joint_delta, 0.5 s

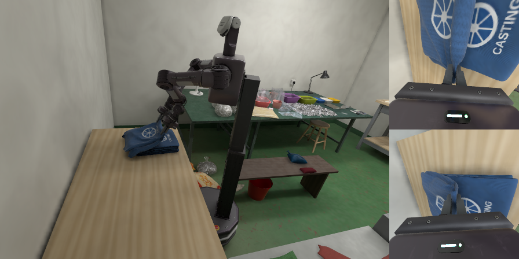R joints 79 38 -123 96 -19 -23 14, 528 -107 149, 45 28 -85, -72 -45 -52, 10. L joints 82 -2 -129 93 -74 -35 135, 429 66 151, 45 28 -85, -72 -45 -53, 7. Torso joints 929. Base. Camera 7 1248 852, 14 -88 -46, -97 -21 9

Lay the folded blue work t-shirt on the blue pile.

R429558502525586475406496 L431432479451471470562497 B500500500
